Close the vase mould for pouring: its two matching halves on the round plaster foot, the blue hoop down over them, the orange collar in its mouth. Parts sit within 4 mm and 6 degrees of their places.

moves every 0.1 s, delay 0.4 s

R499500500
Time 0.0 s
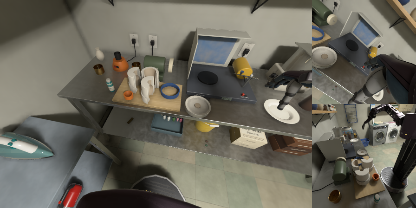C552 R598569315500600500523500597081t513490603i518589604m503590605r489590602l476588586e609515228 E513552

hold
Ri501500500r500491501l500498501
Rm501500500r500464495l502480506
Ri502500500m502500500r502447472l505455497
Rr502458456l506449473
Rr502482464l503469461
Rl502491469
Rl500500489
Rr500500496l501500496
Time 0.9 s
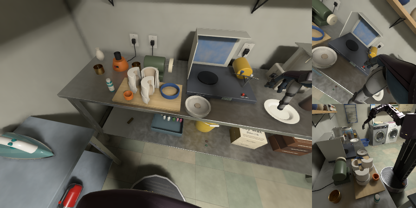C552 R598569315500600500523500597081t513490603i519589604m504590605r489551595l478564591e609515228 E513552

Rr500500498 B501500502
Rr500500498 B503500509
B505500518
B508501527
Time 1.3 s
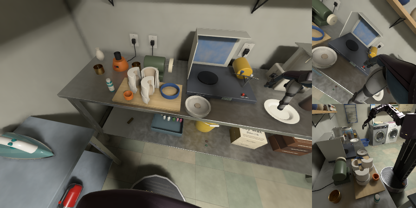C552 R598569315500600500523500597081t513489603i520589604m505590605r491533559l482532552e609515228 E513552

Rl500501500 B511501536
B513501545
B515501553
R499500501 B518502559
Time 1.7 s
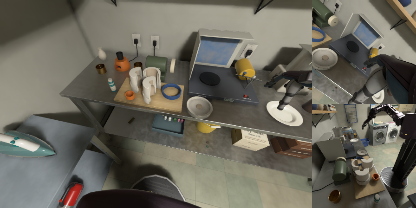C552 R598569315500600500523500597081t513489603i520589604m505590605r492533556l482532550e609515228 E513552

B520502565
B521502571
B522502577
B524503580
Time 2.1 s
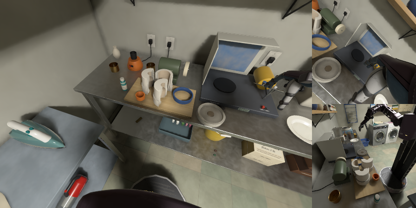C552 R598569315500600500523500597081t513489603i520589604m505590605r492533556l482533550e609515228 E513552

B525503584
B525503585
B525503586
B525503586
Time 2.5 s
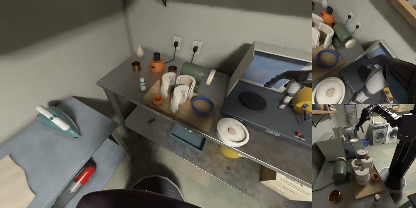C552 R598569315500600500523500597081t513489603i520589604m505590605r492533556l482533550e609515228 E513552

B525503584
B524503582
B523503578
B522502573
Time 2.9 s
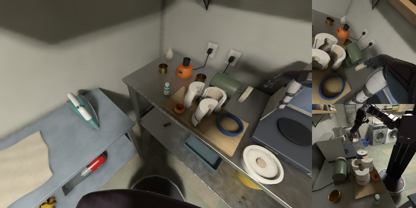C552 R597569315500600500523500597081t513489603i520589604m505590605r492533556l482533550e609515228 E513552

B520502568
B518502563
B516502555
B515501548
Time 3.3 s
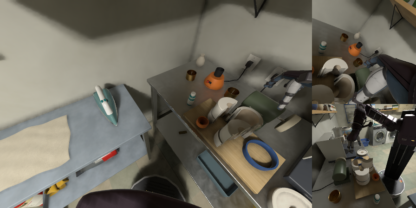C552 R597569315500600500523500597081t513489603i520589604m505590605r492533556l482533550e609515228 E513552

B512501540
B509501530
B506500522
B504500513
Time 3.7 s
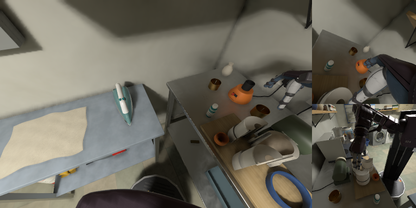C552 R598569315500600500523500597081t513489603i520589604m505590605r492533556l482533550e609515228 E513552

hold
hold
hold
R502505494500501500500t500509501i500488501m500491500
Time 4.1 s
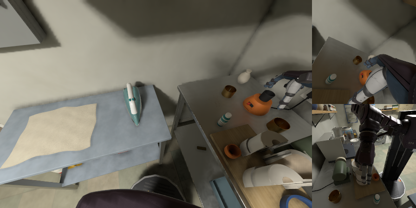C552 R598569315500600500523500597081t513489603i520589604m505590605r492533556l482533550e609515227 E513552

R507512488500503500500t500512501i500485501m500488500
R514520481500505500500t500514501i500487500m500488500
R518525475500507500500t500512500i500496500m500488500
R519528472500508499500t500505500i500495500m500495500
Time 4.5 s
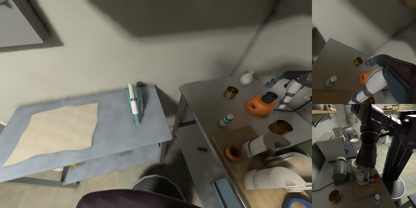C552 R598569315500600500523500597081t513489603i520589604m505590605r492533556l482533550e609515228 E513552

R518530472500508499500t500504500m500495500e505531471
R517530473499507499500t500506500i500497500r500500499l500500499e496502477
R517528474499507499500t500502500e492486480
R514521479499506500500t500506500i500496500m500496500
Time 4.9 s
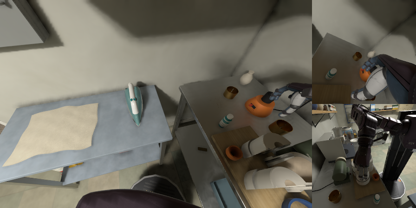C552 R603577308499600500529500596057t513505605i520573605m505575605r492533556l482533550e613525220 E513552

R510515485500504500500t500499500i500499500m500499500
R505508492t500498500i500501500l500500501
R501503497499501500500i500502500
Rm500501500
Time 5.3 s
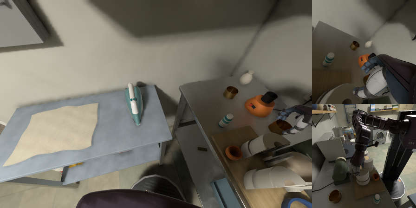C552 R611589297500600500539500592047t513510605i520570605m505570605r492533556l482533550e613530210 E513552

hold
hold
hold
R498500501
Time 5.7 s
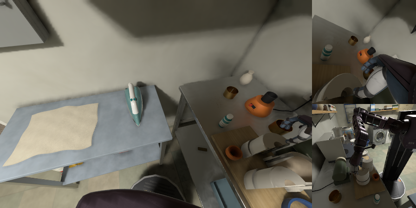C552 R614593293500600500542500591047t513510605i520569605m505569605r492533555l482533550e611527208 E513552

R498499502
R498499502
hold
hold
R499508500
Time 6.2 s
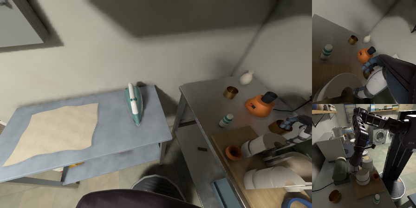C552 R614593293500600500543500590048t513509605i520569605m505570605r492533555l482533550e612527208 E513552

R500516500501500499500
R500522501
R500523501
R499521500500501500500
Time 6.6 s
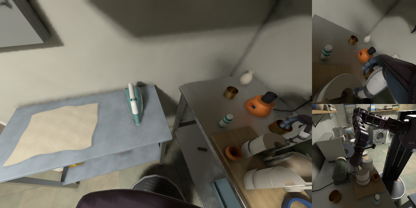C552 R614593293500600500543500590048t513509605i520569605m505570605r492533555l482533550e612528208 E513552

R499516500
R499509500
hold
hold
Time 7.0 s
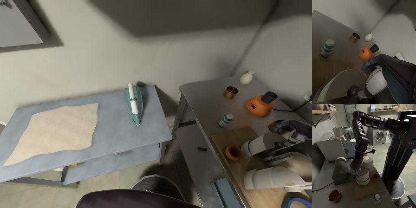C552 R614603293500600500543499590048t513509605i520569605m505570605r492533555l482533550e613532210 E513552

hold
Rt500512500i500488500m500488500
hold
Rt500511500i500489500m500489500
Rt500501499i500498499m500499499
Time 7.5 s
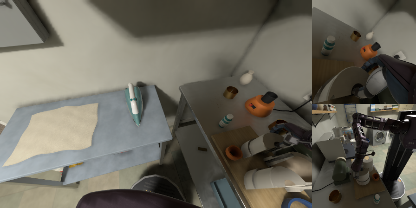C552 R614606293500600501544499590048t513509605i520569605m505570605r492533555l482533550e614535210 E513552

Rt501517496i499491498m500492497r500501499l500500499
Rt503532489i498484495m499485494r500500498l501500498
Rt504541482i497479493m499480491r500500497
Rl501500498
Ri498478492m500479491r500500498l500500498
Rr500500498l500500498
